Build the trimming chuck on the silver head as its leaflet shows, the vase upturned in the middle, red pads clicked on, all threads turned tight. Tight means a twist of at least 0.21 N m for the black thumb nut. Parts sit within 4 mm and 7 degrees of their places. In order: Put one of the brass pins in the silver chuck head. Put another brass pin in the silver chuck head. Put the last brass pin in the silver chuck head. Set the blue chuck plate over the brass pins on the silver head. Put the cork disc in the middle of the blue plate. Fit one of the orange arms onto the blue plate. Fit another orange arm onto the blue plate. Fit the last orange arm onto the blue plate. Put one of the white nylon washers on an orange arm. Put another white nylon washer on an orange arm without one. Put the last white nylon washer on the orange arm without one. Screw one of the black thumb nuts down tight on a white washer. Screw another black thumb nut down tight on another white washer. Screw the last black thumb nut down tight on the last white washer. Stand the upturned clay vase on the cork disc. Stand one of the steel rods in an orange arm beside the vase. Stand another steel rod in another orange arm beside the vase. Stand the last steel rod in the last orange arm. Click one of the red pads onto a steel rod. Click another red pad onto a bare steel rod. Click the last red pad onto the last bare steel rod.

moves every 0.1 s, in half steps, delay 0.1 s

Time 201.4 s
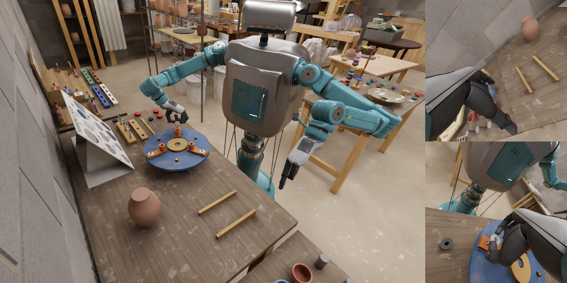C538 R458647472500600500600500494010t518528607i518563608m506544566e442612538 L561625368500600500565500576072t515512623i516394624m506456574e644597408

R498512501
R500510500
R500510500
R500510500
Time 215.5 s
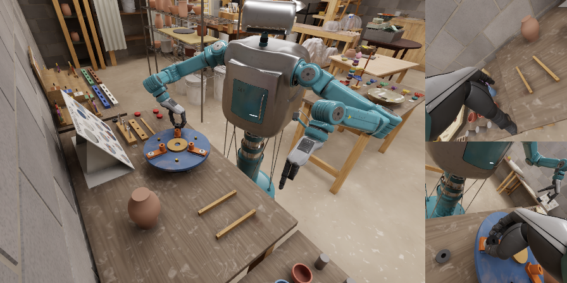C538 R458647472500600500589500455022t515525624i524561626m507564625e442613549 L561625368500600500565500576072t515512623i516394624m506456574e644597408

R500502500500578500500
R498502501500594500500
R498502501500602500500
R498502501500606500500
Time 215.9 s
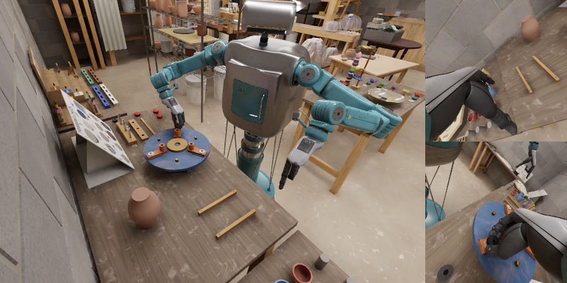C538 R458647472500600500549500413022t515526624i524561626m507564626e443611563 L562625368500600500565500576072t515512623i516394624m506456574e644597408

R500502503500606500500t504514497i498491497m499492497
R500502503500606500500
R500502503500608500500
R500502503500608500500
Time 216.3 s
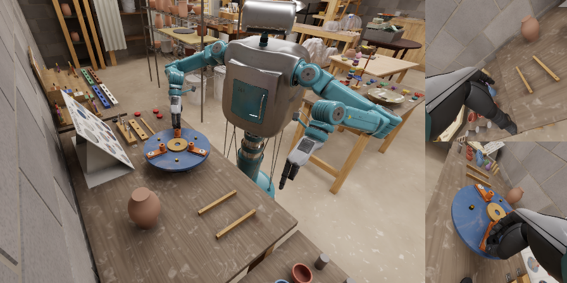C538 R458647472500600500475500403021t516527624i524562626m506564626e445616563 L562625368500600500565500576072t515512623i516394624m506456574e644597408

R501500502501604502500
R501500502501584502500
R502500503501560502500
R502500503503548500500e514518446
